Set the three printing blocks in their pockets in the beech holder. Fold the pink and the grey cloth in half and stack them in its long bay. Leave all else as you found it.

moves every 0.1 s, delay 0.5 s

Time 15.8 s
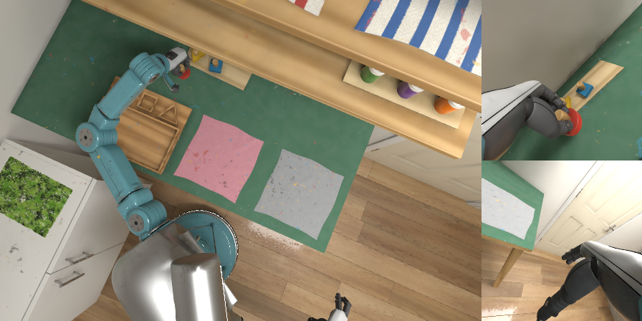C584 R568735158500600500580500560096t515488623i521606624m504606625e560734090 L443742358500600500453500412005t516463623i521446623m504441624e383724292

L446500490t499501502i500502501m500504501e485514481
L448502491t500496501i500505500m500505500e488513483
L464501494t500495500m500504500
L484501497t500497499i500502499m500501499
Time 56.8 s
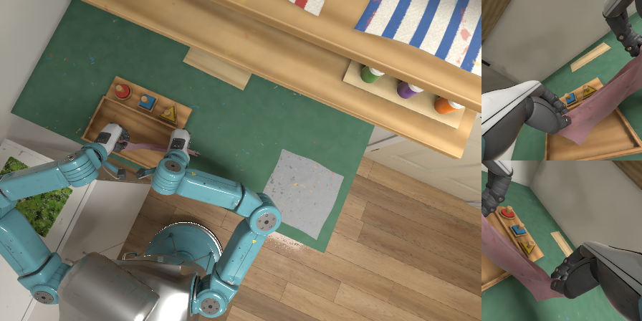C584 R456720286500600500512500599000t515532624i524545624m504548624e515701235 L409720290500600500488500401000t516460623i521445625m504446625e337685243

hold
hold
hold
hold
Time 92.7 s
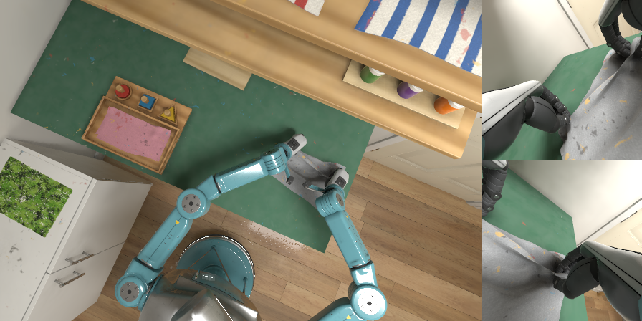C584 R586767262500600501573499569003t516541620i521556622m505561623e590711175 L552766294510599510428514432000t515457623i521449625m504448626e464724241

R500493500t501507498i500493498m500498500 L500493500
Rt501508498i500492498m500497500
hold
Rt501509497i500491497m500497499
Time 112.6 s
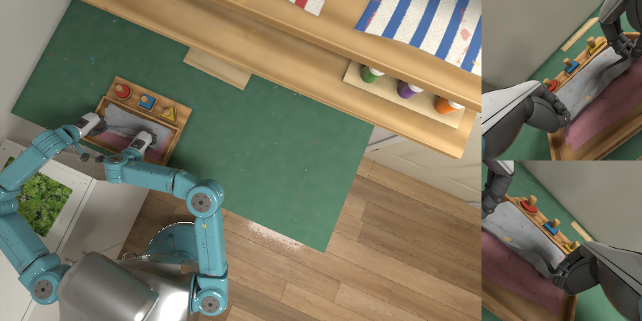C584 R416758292500600500540500592000t516541622i522555625m504555624e475703246 L373757307500600500460500408000t515457623i521450625m504448626e309722238

hold
hold
R503489507 L504487508
R506479513 L507474517
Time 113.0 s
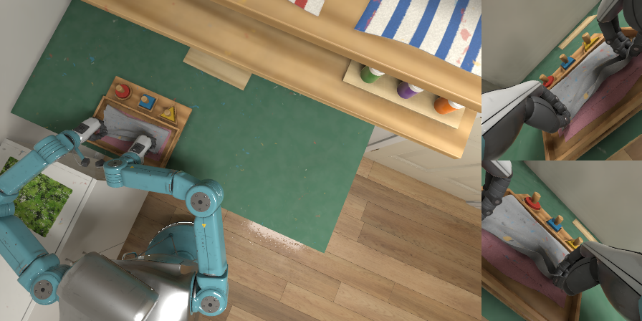C584 R415761290500600500540500592000t516541622i522555625m504555624e475704247 L372760304500600500460500408000t515457623i521450625m504448626e307723236

R508474516 L509468520
R508474516 L509468520
R507471516 L509467519
R507469515 L509465518
R506466514 L508462517
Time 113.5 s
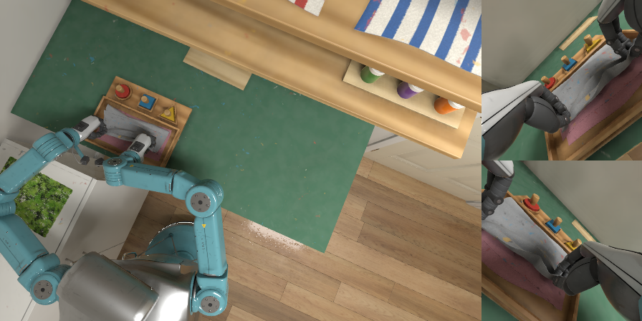C584 R416756292500600500540500592000t516541622i522555625m504555624e476703246 L374755308500600500460500408000t515457623i521450625m504448626e310721238

R506464514e494484493 L508461517e525477509
R506464515 L508462518
R508468517 L508465519
R510480523 L511478525
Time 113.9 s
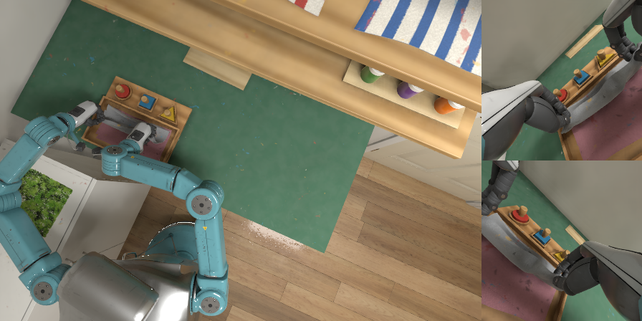C584 R419744299500600500540500592000t516541622i522555625m504555624e476699245 L377741316500600499460499408000t515457623i521450625m504448626e319714244

R513491529 L513490530
R512498527 L513498528
R511500522 L510500523
R508500519 L508500520
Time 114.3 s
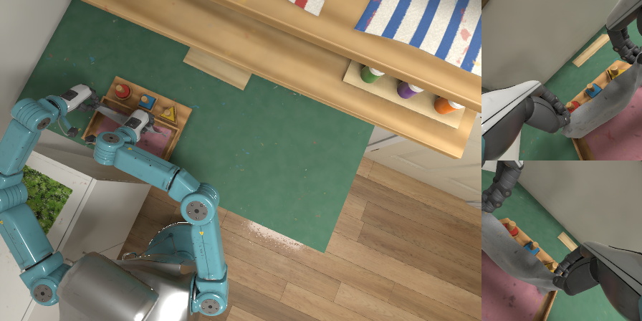C584 R422729306500600499540500592000t516541622i522555625m504555624e472693242 L381725324500600499460499408000t515457623i521450625m504448626e331705249

R507504517 L507505517
R505512512 L506513513e539499499
R502515506 L502514508e510506501
R499512499501501500500 L499512500e472512505
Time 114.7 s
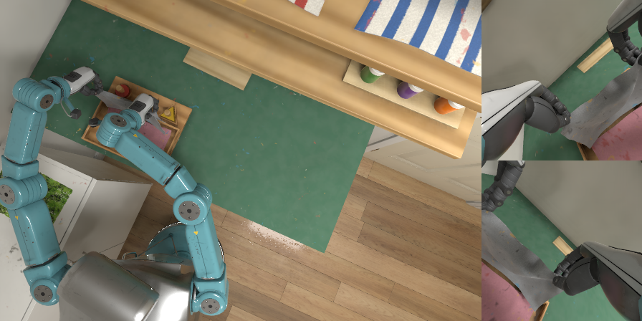C584 R427727316500600499540501592000t516541622i522555625m504555624e467695243 L386722335500600499460499409000t515457623i521450625m504448626e350701252

R497509494 L496510494
R496509490 L494509489
R493511484 L493510484
R491510479 L490510480
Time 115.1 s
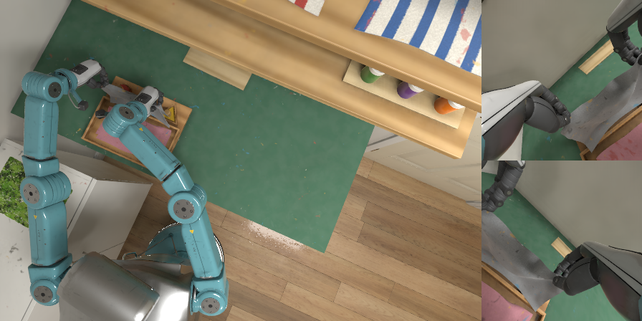C584 R429731322500600499540500592000t516541622i522555625m504555624e464699244 L388726340500600500460500408000t515457623i521450625m504448626e364701253

R489508476 L489509476
R490507476 L490508475
R490508477 L490508476
R490507477 L490508477
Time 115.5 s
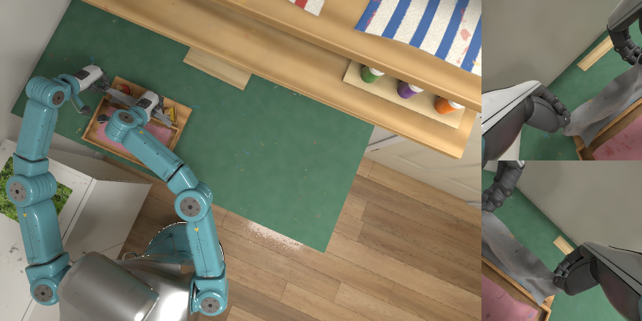C584 R427735318500600500541500591000t516541622i522555625m504555624e470699245 L386730336500600500460500408000t515457623i521450625m504448626e346706253

R490506478e503497499 L490506478
R491505480e501495498 L491505479
R491505481 L491504481
R492504483 L493504484
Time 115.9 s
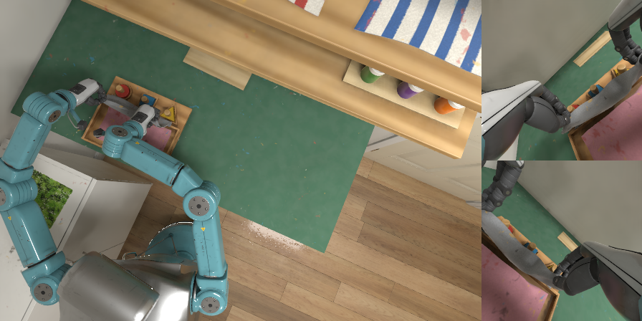C584 R423739307500600501541499591000t516541622i522555625m504555624e474699245 L382734326500600500460500408000t515457623i521450625m504448626e330710249

R496503491 L496503491
hold
R500500500
hold
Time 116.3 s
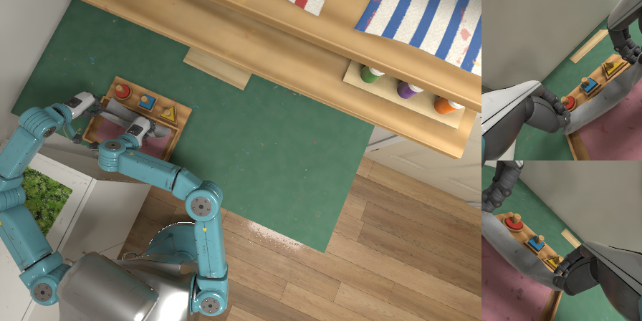C584 R419741299500600501541499591000t516541622i522555625m504555624e475697244 L378736317500600500460500408000t515457623i521450625m504448626e320712245

hold
hold
R499500497 L498500496
R498500496 L497501493
R502499504 L501500502
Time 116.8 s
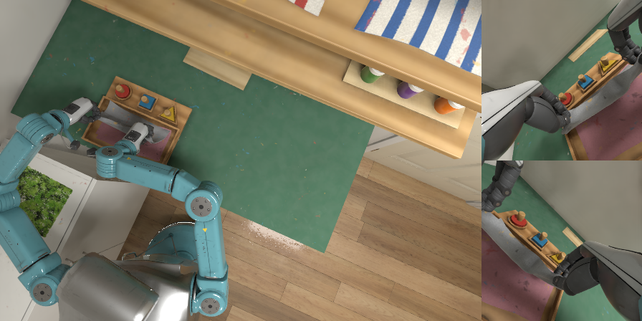C584 R418742296500600500541500591000t516541622i522555625m504555624e475698244 L377737314500600500460500408000t515457623i521450625m504448626e318713244

R506499514 L506499515
R510500520 L510499522
R509500519 L510500521
R505504511 L506505512
R500510501 L501510502
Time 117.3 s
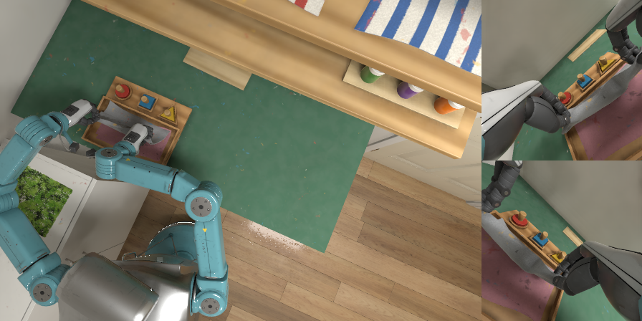C584 R417741296500600500541500591000t516541622i522555625m504555624e475698244 L376737313500600500460500408000t515457623i521450625m504448626e318713243

R496512493 L495512492
R494510487 L492511485
R493509484 L492510481
R493509484e500499500 L492511481
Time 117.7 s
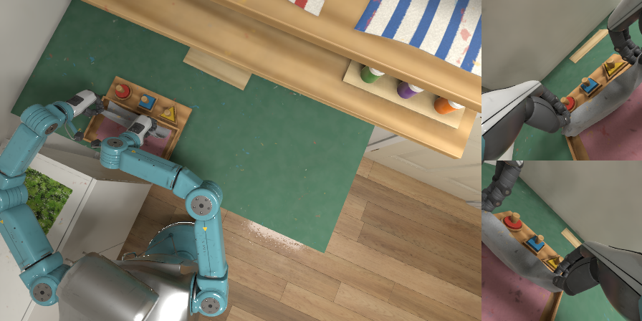C584 R421742303500600500541500591000t516541622i522555625m504555624e475699245 L380738321500600499460499408000t515457623i521450625m504448626e325713247

R493511485e500500500 L492512482
R493512485e499503501 L492513483
R493512486e499504501 L493514484
R494512487e497503501 L494516485
